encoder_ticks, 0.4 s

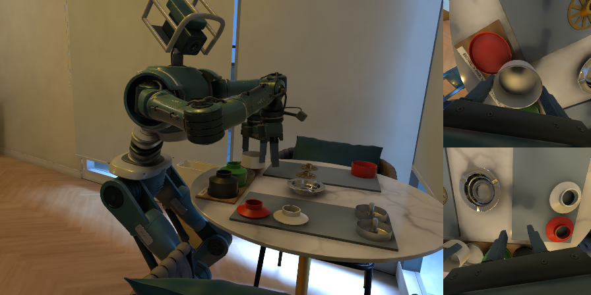R joints 85 43 -76 117 86 -97 60, 414 -139 877, 12 5 -99, 24 -97 -2, 42. L joints 98 31 -99 129 -88 82 -32, 306 73 825, 1 0 -100, 77 -64 0, 89. Torso joints 263. Base. Camera 556 -1164 1159, -28 93 -24, 95 30 4
3017,2537,1187,3385,3026,946,2727,42,3161,2395,926,3517,1046,2985,1683,89,263,0,0,2048

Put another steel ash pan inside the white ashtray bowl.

2995,2572,1173,3195,2948,1054,2476,32,3157,2370,929,3537,1044,2982,1729,83,264,0,0,2048
